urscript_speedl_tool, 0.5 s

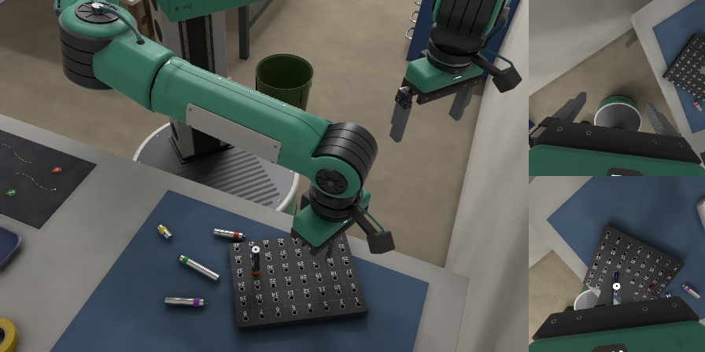R 99 654 422, -1 100 0, -73 0 -68, 12. L 271 550 605, 0 100 0, -90 0 -44, 110. Camera 729, 1 75 66, 100 -1 0

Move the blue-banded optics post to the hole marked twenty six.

speedl(in_tool([0.007, -0.041, 0.014, 0.01, 0.02, 0.03]), a=5) # right
rq_move(255) # right
speedl(in_tool([0.000, 0.000, 0.000, 0.00, 0.00, 0.00]), a=5) # left
rq_move(0) # left
